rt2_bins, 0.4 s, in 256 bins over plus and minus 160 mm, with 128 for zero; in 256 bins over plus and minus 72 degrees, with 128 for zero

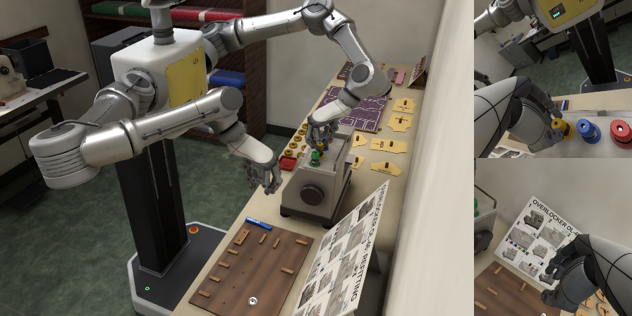R 495 -277 291, 0 0 -100, 100 1 0, 26, tips 15 30 134, 26 72 136, 6 71 135, -11 43 71. L 569 3 271, 0 1 -100, 83 56 1, 12, tips 16 -35 134, 27 -64 136, 6 -62 135, -12 -47 60. Base. Camera 805 -996 894, -38 74 -55, 90 44 -4

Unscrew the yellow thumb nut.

0 128 128 128 128 128 128 192 128 128 128 128 128 128 128 128 128 128 128 128 128 128 128 128 128 211 255 128 128 128 128 128 128 128 128 128 128 128 128 128 128 128
